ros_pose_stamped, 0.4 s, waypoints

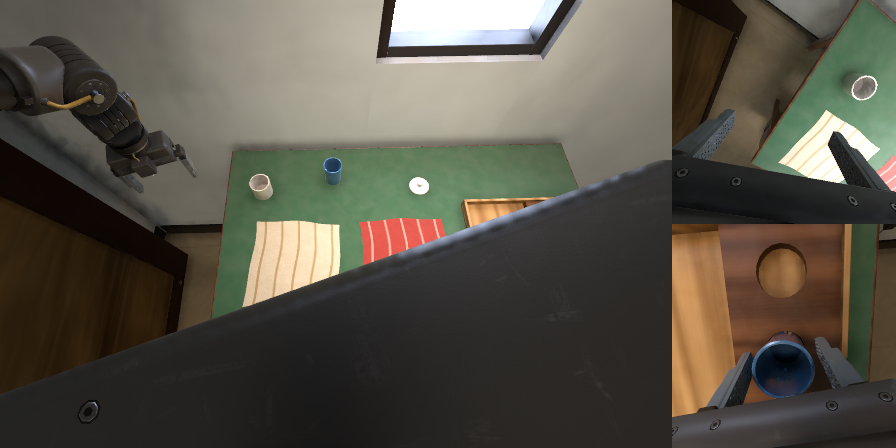R 164 -732 62, 20 -4 -98, -15 -99 0, 71. L 596 211 255, 0 0 -100, 0 -100 0, 110. Base. Head -20 66. Camera 106 -21 863, 38 -14 -91, -34 -94 0
right_pose: {position: {x: 0.1642, y: -0.7324, z: 0.0623}, orientation: {x: 0.992, y: -0.074, z: 0.103, w: 0.010}}
right_gripper: {position: 0.0713}
left_pose: {position: {x: 0.5965, y: 0.2111, z: 0.2546}, orientation: {x: -1.000, y: 0.000, z: 0.000, w: 0.000}}
left_gripper: {position: 0.1100}
base: {forward: 0.0000, left: 0.0000, turn_left: 0.000}
head: {pan: -0.348, tilt: 1.152}

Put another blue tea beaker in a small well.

right_pose: {position: {x: 0.1600, y: -0.7272, z: 0.0986}, orientation: {x: 0.992, y: -0.074, z: 0.104, w: 0.010}}
right_gripper: {position: 0.0743}
left_pose: {position: {x: 0.5963, y: 0.2120, z: 0.2542}, orientation: {x: -1.000, y: 0.000, z: 0.000, w: 0.000}}
head: {pan: -0.347, tilt: 1.151}
